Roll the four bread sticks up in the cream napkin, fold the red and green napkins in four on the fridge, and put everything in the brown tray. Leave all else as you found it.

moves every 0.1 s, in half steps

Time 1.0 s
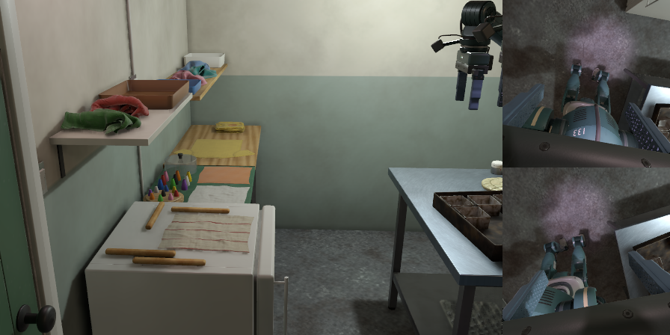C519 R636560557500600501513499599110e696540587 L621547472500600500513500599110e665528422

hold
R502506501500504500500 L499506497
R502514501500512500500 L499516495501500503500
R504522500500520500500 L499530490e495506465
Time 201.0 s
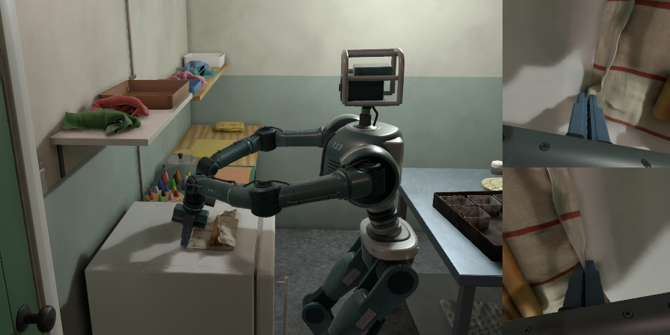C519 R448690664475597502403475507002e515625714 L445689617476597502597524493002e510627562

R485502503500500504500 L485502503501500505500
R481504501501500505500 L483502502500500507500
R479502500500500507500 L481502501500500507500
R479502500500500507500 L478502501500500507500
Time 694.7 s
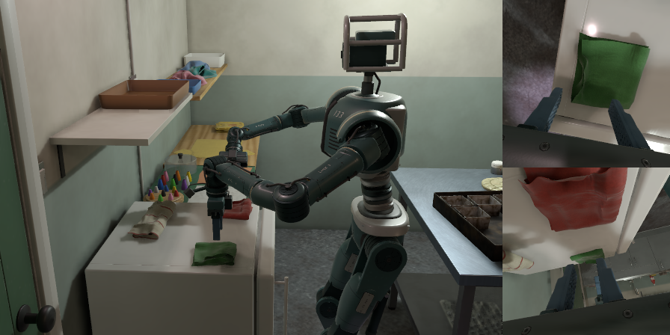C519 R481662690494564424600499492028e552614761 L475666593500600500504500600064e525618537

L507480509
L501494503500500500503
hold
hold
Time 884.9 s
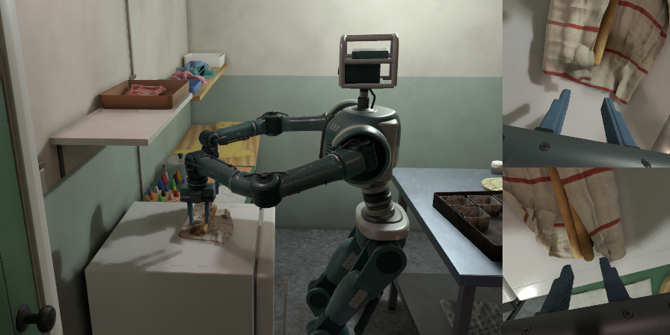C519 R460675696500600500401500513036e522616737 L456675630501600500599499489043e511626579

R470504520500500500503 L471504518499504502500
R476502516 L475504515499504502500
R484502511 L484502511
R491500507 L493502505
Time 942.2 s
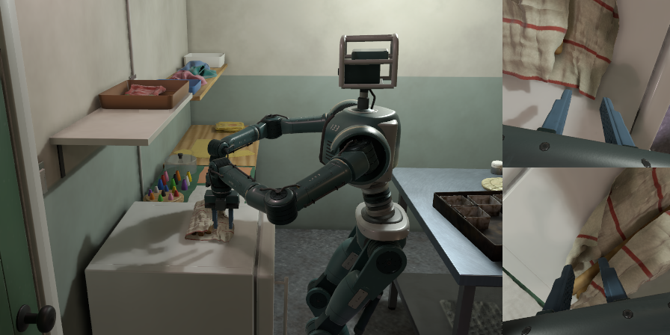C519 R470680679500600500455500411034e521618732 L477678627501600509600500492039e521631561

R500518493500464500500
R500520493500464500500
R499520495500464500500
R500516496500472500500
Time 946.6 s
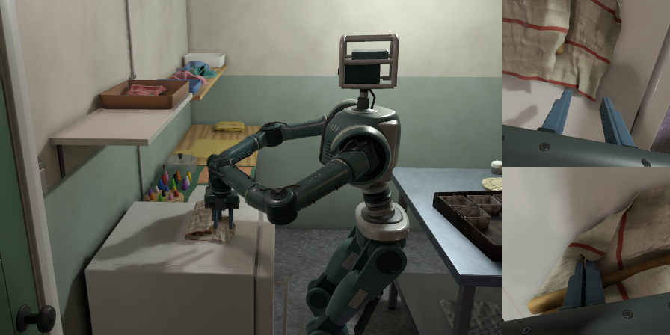C519 R469692674500600501486501401002e521624725 L477678627501600509600500492039e521631561

R500500496
hold
R499500497
R499502497500500500504
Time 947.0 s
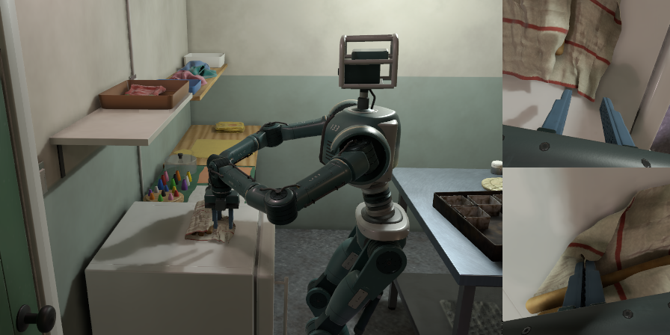C519 R469692673500600501486501401002e521624725 L477678627501600509600500492039e521631561

hold
hold
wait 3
R502498501
R502494504
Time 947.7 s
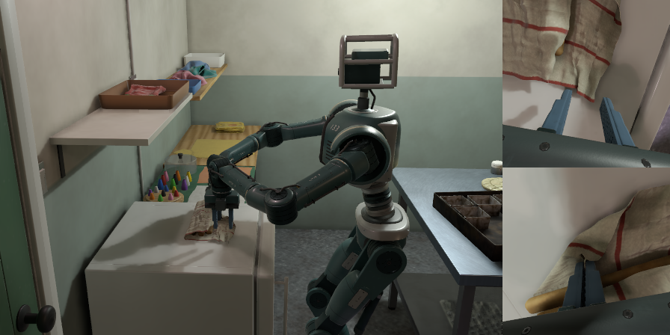C519 R469692673500600501486501401002e521624725 L477678627501600509600500492039e521631561

R504490505
R504488505
R506488506
R505488507500504500500
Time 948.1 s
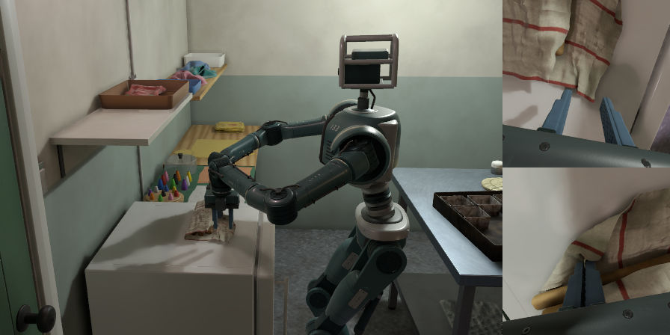C519 R470689674500600501486501401002e521623727 L477678627501600509600500492039e521631561

R507490509500510500500
R507490509500516500500
R507492509500520500500
R508492510500520500500
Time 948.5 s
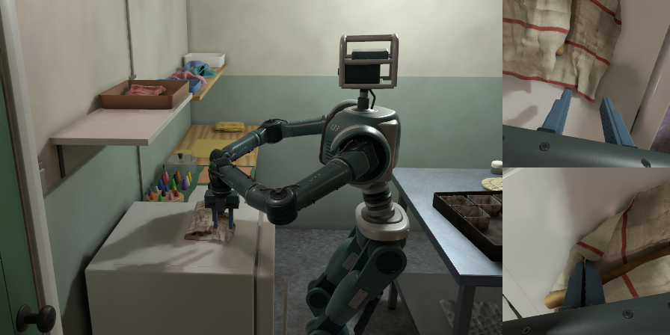C519 R472687676500600500476500403002e521622730 L477678627501600509600500492039e521631561

R507494511500518500500
R507494511500518500500
R507496509498516499500
R504496505498510499500
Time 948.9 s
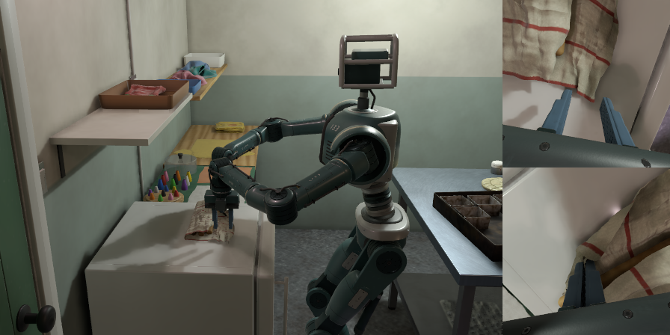C519 R473686678500600500463500407002e522621733 L477678627501600509600500492039e521631561

R503498502500504500500
hold
hold
hold
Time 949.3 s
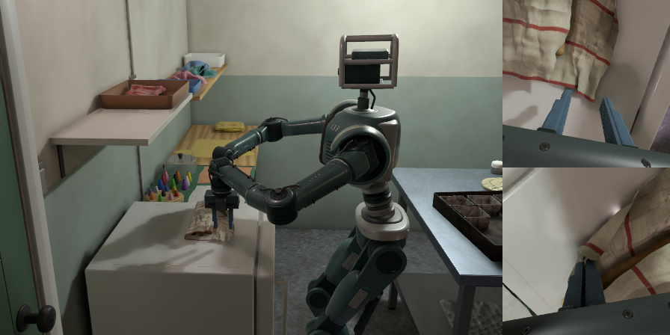C519 R474686678500600500462500408002e522621734 L477678627501600509600500492039e521631561

R501498503500508500500 L500502500
R504496505500516500500 L500502500497500501497
R508494510500524500500 L501504498
R509492512500528500500
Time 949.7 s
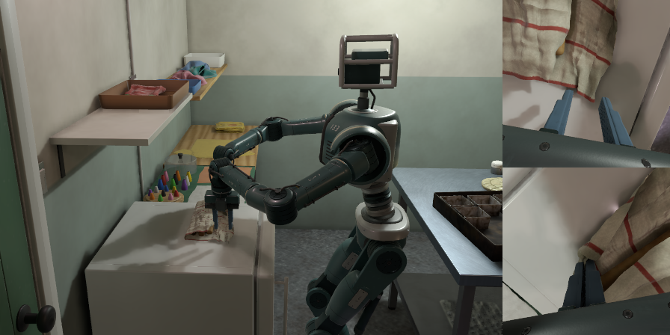C519 R475685679500600500452500412002e522621736 L477679627501600508600500492036e521632562

R511492513500530500500 L503504499
R510494515500532500500 L502504501
R510496515500532500500 L502504501498500499500
R508496514500530500500 L503504499
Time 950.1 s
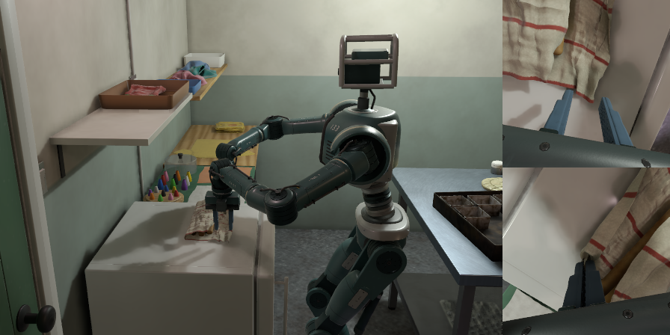C519 R477684682500600500433500426002e523620740 L477680627501600508600500492036e521632562

R509498512501530498500 L503504499497502501500
R509500512501530498500 L503504499497502501497
R510500515500532500500 L503504499
R509500517500532500500 L503504499497500501500
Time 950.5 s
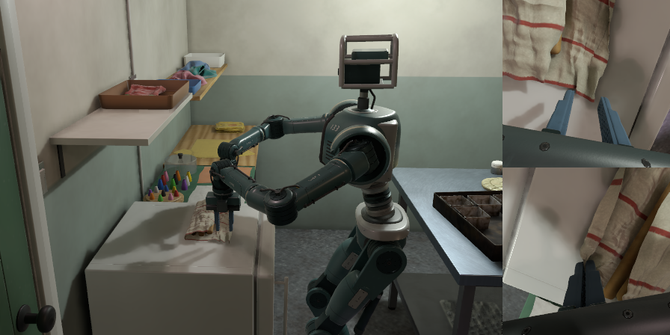C519 R479683685500600500418500443002e524621743 L478680627501600506600500491033e521632562

R507500516500530500500 L503506499
R507502516500530500500 L503506499497502501500
R507502516500532500500 L503508499
R505502515500532500500 L503506499497502501500
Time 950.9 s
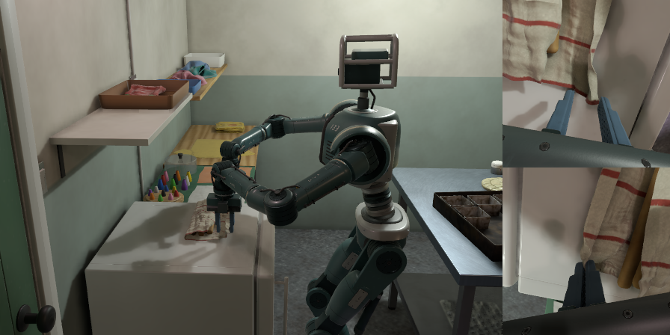C519 R480683689500600500407500464002e526621747 L479682627500600504600500490033e521632562

R505502515500530500500 L503506499
R504504516500530500500 L504508500497500501497
R503508518500532500500 L504510500496500500500
R503510515500530500500 L504510500496500500500
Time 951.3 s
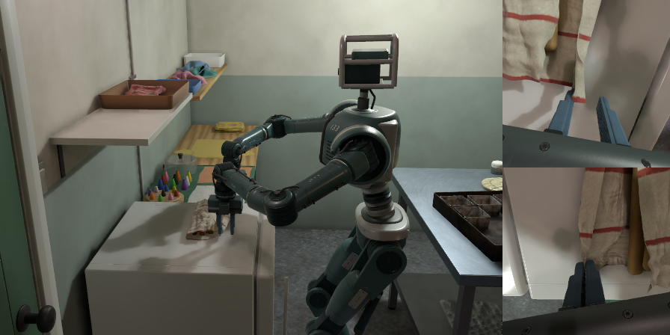C519 R481684692500600500401500487002e528622750 L479683627500600502599500490030e521633563

R503508511500522500500 L503508499
R502506508500516500500
L501502498498500499500
R501502503500504500500
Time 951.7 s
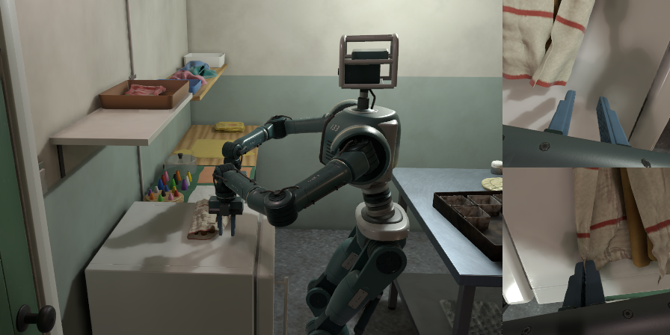C519 R482686694500600500400500499002e528623751 L480685626500600500600500490030e520633563

hold
R500500500
hold
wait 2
L497490501500500500504
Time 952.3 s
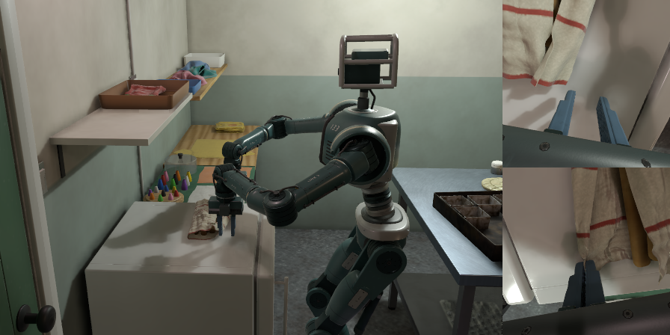C519 R482686694500600500400500500002e528623751 L480685626501600500600499490030e520633563

L496480502500498500511
L490470506500496500500
L486466508500496500506
L483470509500496500500
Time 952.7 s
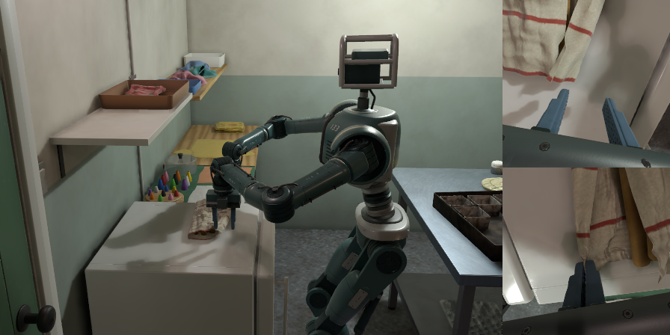C519 R482686694500600500400500500002e528623751 L477678628501600500600499493047e519631564

L482478510500496500506
L479484516500496500500
L475488518500496500505
L471490525
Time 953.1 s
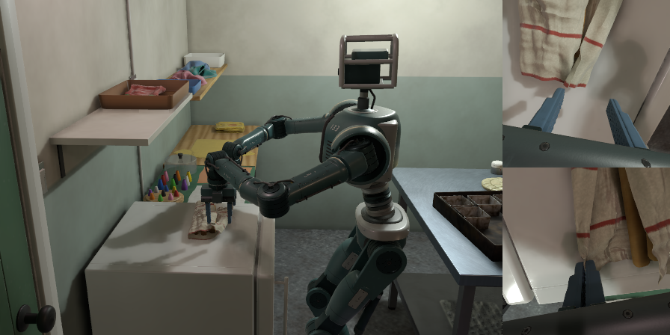C519 R482686694500600500400500500002e528623751 L473675631501600500600499495058e516630569

L469492526499498502500
L473496522
L482498515500498500500
L490500508
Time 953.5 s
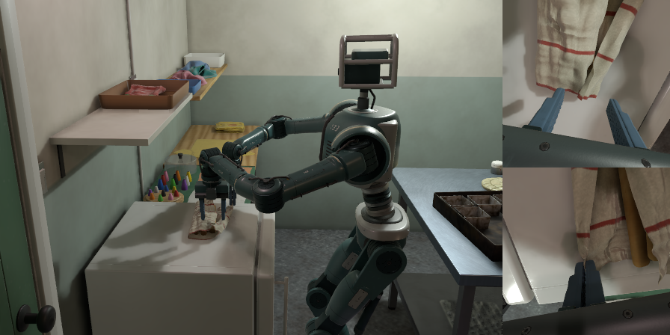C519 R482686694500600500400500500002e528623751 L468674635501600500600499497058e513629575

L498500503502498501503
hold
L500500500500500500500
hold
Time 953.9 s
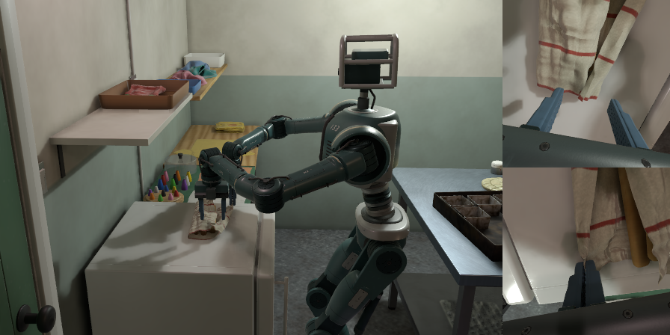C519 R482686694500600500400500500002e528623751 L468674635500600500600500497061e513629575

hold
hold
L498504499503500499497
L494508499506500501500
L493512496509500501497
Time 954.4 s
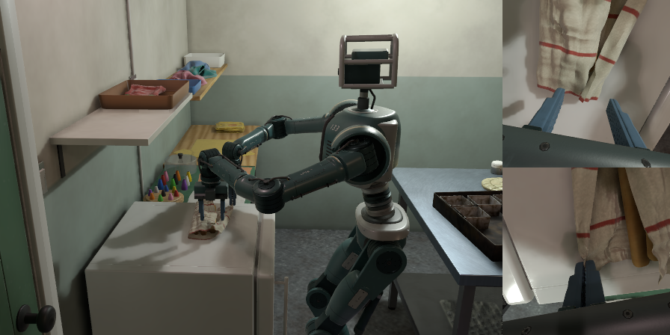C519 R482686694500600500400500500002e528623751 L467675635500600502600500497058e513629575

L493514496512500500500
L495516497512500500497
L498518499509500501500
L500518500507500500497
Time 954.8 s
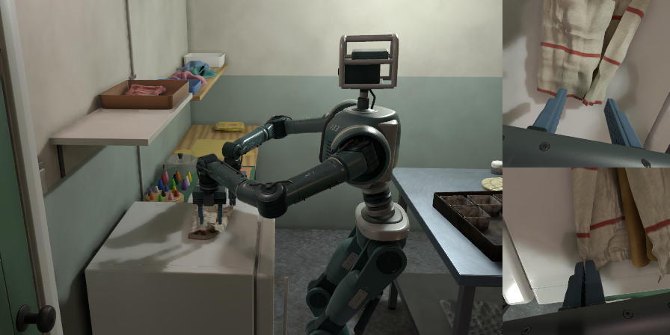C519 R482686694500600500400500500002e528623751 L466678635500600510600500497052e515632572

L500518500507500500500
L500516500505500499497
L500510500
L499506502502500501497
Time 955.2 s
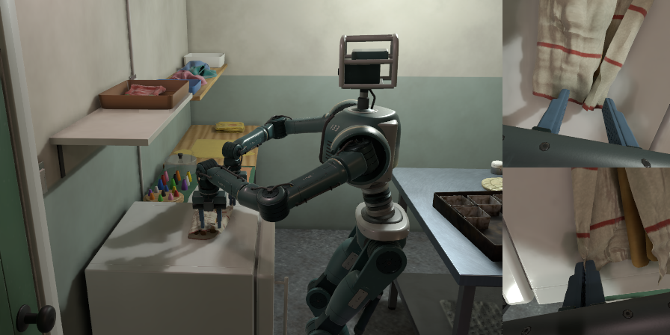C519 R482686694500600500400500500002e528623751 L466681635501599513600499497046e516634571

hold
L500500500500500500497
hold
L500500500500500500497
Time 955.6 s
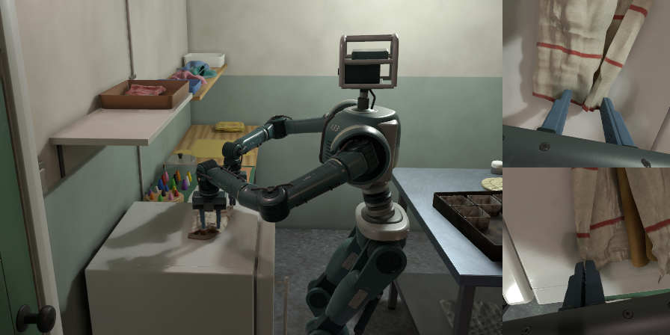C519 R482686694500600500400500500002e528623751 L466682635501599514600500497040e516634571

L500500500
L500500500500500500497
hold
L500500500500500500495
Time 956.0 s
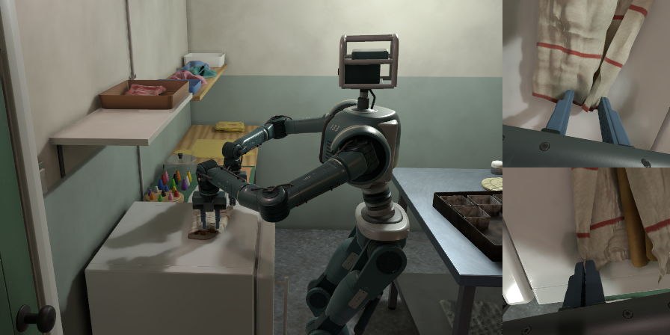C519 R482686694500600500400500500002e528623751 L466682635501599514600500497034e516634571

hold
L500500500500500500496
hold
L500500500500500500495
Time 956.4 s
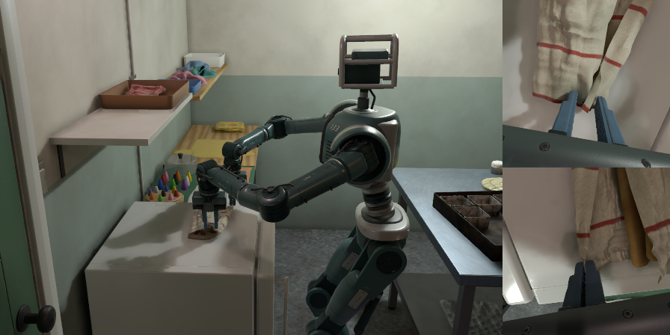C519 R482686694500600500400500500002e528623751 L466682635501599514600500497025e516634571

hold
L500500500500500500497
hold
hold
hold
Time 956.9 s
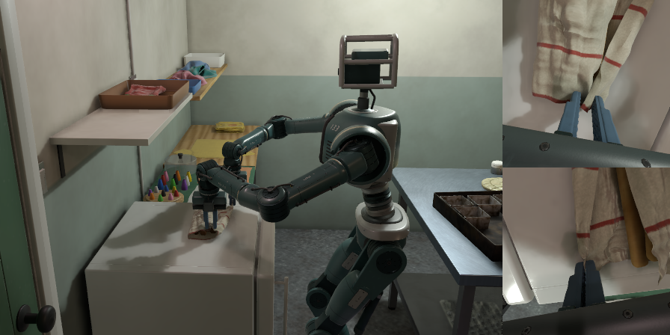C519 R482686694500600500400500500002e528623751 L466682635501599514600500497017e516634571

L500500500500500500495
hold
hold
hold
L500500500500500500497
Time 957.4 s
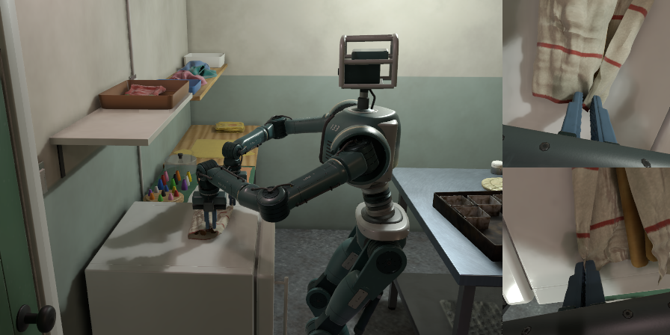C519 R482686694500600500400500500002e528623751 L466682635501599514600500497012e516634571

L500500500500500500497
L500500500500500500497
hold
L500500500500500500506
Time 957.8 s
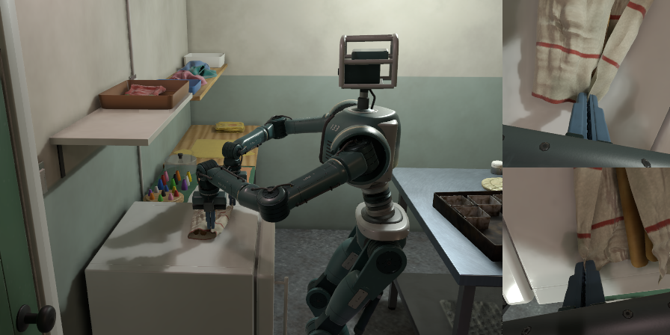C519 R482686694500600500400500500002e528623751 L466682635501599514600500497002e516634571

hold
hold
hold
L500500500500500500497
hold
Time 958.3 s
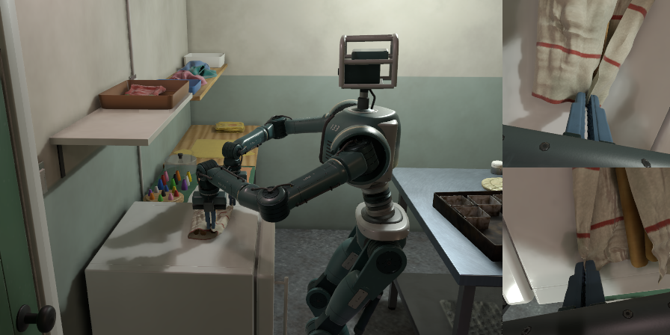C519 R482686694500600500400500500002e528623751 L466682635501599514600500497002e516634571

hold
hold
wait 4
R498496499498500499500 L503498499
R494490499496500500500 L504496498
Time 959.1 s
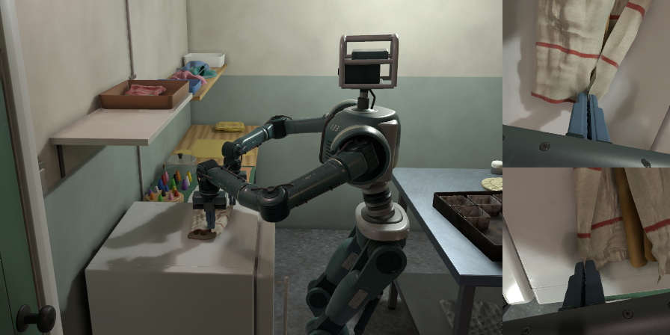C519 R481685694500600499400500500002e528623751 L466681635501599514600500497002e516634571

R489484498496500500500 L504492493502498501500
R487482499493500500500 L504492493
R485482498493500500500 L504492493503498499500e503490488
R484484500493500500500 L504492493
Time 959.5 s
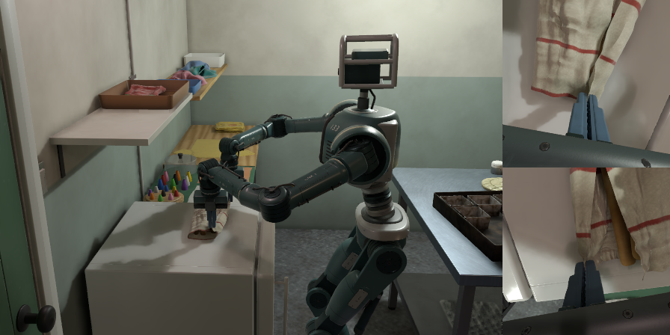C519 R478682694500600494400500500002e528622752 L467680633500599515600500498002e517633569

R485484498493500500500 L501490494503498499500
R484484500493498500500 L500492496504498500500
R484484500494498499500 L500492496504498500500
R482486499494498499500 L500492496505498499500
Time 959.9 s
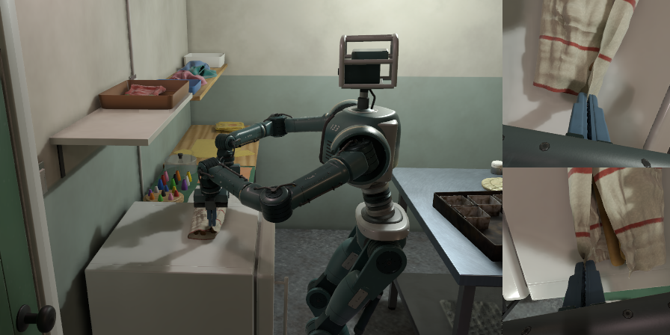C519 R475678693501599489400501498002e528621751 L467678632500598518600500500002e518632567

R479488500495498501500 L500492496505498499500
R479488500495500501500 L498494496504498500500
R481490501493500500500 L497494498504498500500
R480492502493500500500 L497492498
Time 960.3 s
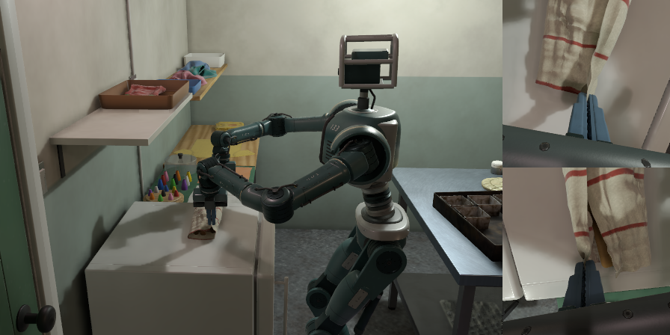C519 R471676694500599484400500498002e527620750 L467676632500598522600500501002e518632565

R478494501493500500500 L497492498503498499500
R478494501493500500500 L497494498504498500500
R483496502494500499500 L497496498
R488498500
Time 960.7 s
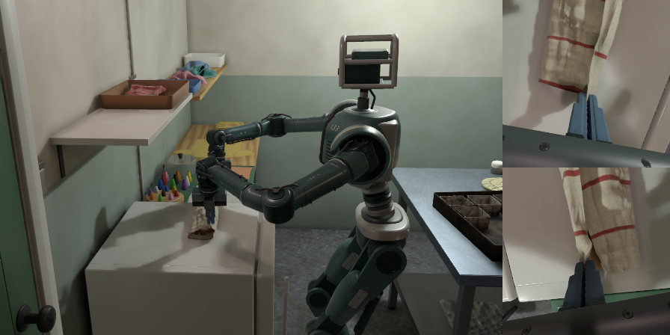C519 R467675694501598480400500498002e527621749 L466675631500597524600500502002e519632565

L499498502
R497500501
hold
hold
R496500500497500501500 L496500500502500501500
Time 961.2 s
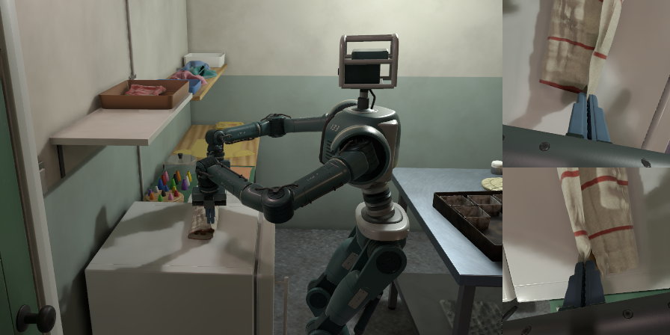C519 R466675694501598480400500498002e527621748 L466675631500597524600500502002e519632565

R493498500 L493500500
R487498502497500501500 L488500500
R485498503496500500500 L486500501503500499500
R483500502 L485500503
